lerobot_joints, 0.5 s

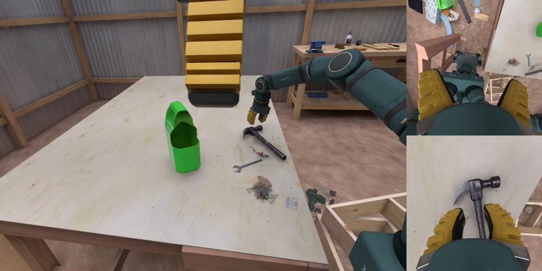R joints 81 53 36 53 134 -53 -165, 347 -822 104, 11 -20 -97, -88 -48 0, 36. L joints -40 27 2 74 -16 93 43, 462 -54 518, 0 0 -100, 0 -100 0, 87. Torso joints 109. Camera 447 147 575, 15 -85 -50, -99 -14 -4
{"right_j1.pos": 80.7, "right_j2.pos": 53.2, "right_j3.pos": 36.2, "right_j4.pos": 52.9, "right_j5.pos": 134.5, "right_j6.pos": -52.8, "right_j7.pos": -165.0, "right_grip.pos": 42, "left_j1.pos": -39.8, "left_j2.pos": 26.6, "left_j3.pos": 2.1, "left_j4.pos": 74.5, "left_j5.pos": -15.8, "left_j6.pos": 92.5, "left_j7.pos": 42.9, "left_grip.pos": 100, "t1.pos": 109.3}

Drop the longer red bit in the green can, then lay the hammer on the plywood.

{"right_j1.pos": 81.1, "right_j2.pos": 55.3, "right_j3.pos": 38.9, "right_j4.pos": 49.3, "right_j5.pos": 132.6, "right_j6.pos": -55.9, "right_j7.pos": -166.2, "right_grip.pos": 40, "left_j1.pos": -39.8, "left_j2.pos": 26.6, "left_j3.pos": 2.1, "left_j4.pos": 74.4, "left_j5.pos": -15.8, "left_j6.pos": 92.6, "left_j7.pos": 42.9, "left_grip.pos": 100, "t1.pos": 109.0}
